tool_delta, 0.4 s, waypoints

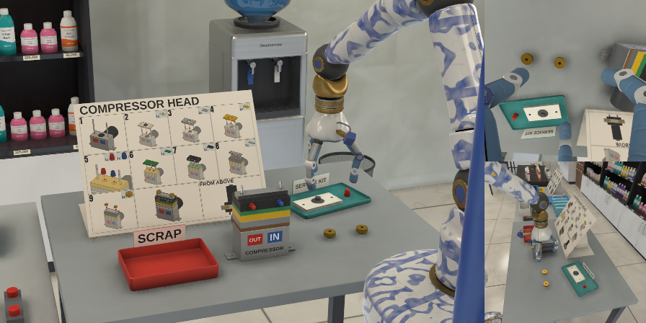R 184 649 1603, 1 100 1, -99 1 12, 97, tips 0 -57 147, 48 28 147, -49 28 146. Base. Camera 797, 0 36 93, 100 -1 0

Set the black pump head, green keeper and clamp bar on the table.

R547584423500501583502t500499500i501501500m499501500 B500500500
